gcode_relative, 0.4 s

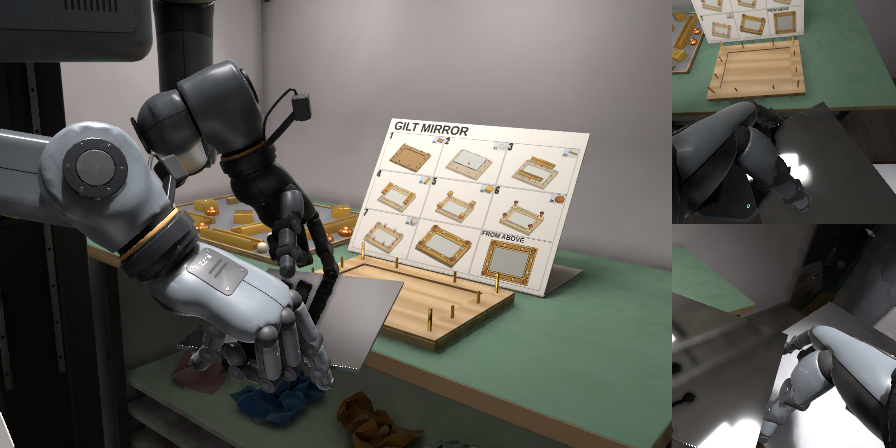R 526 -16 126, -14 28 -95, 91 41 -1, 72, tips 16 -18 118, 28 97 126, 6 43 75, -13 40 67. L 403 150 148, 51 -20 -84, 35 -84 41, 71, tips 17 13 122, 29 -106 123, 6 -43 75, -13 -40 67. Base. Camera 933 -350 393, -67 70 -25, 72 70 1

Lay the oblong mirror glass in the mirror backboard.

T1 G91 G1 X0.0 Y0.0 Z0.0 A0.0 B0.0 C0.0 S71.6
T1 M100 (index) 0.1 1.3 -0.9
T2 G91 G1 X0.1 Y-0.2 Z0.4 A0.0 B0.0 C0.0 S55.6
M100 (base) 106.2 0.1 0.1
